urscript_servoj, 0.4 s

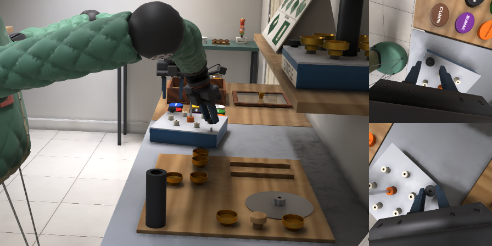R joints 109 12 -107 105 -96 55 -128, 710 223 96, 30 31 -90, 71 -71 0, 27. L joints 123 78 -117 128 97 -91 139, 571 432 116, 0 3 -100, 100 2 0, 46. Torso joints 530. Base. Camera 712 -1442 547, -5 96 -27, 100 6 3
servoj([1.9060, 0.2154, -1.8743, 1.8299, -1.6683, 0.9629, -2.2411]) # right
rq_move(193) # right
servoj([2.1441, 1.3679, -2.0422, 2.2270, 1.6851, -1.5966, 2.4283]) # left
rq_move(149) # left
set_torso([0.530])
set_base([0.000, 0.000, 0.0000])

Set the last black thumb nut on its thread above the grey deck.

servoj([1.9073, 0.2158, -1.8731, 1.8298, -1.6662, 0.9640, -2.2421]) # right
rq_move(224) # right
servoj([2.1263, 1.3759, -2.0480, 2.2286, 1.6869, -1.5599, 2.6542]) # left
set_torso([0.529])
set_base([0.000, 0.000, 0.0001])
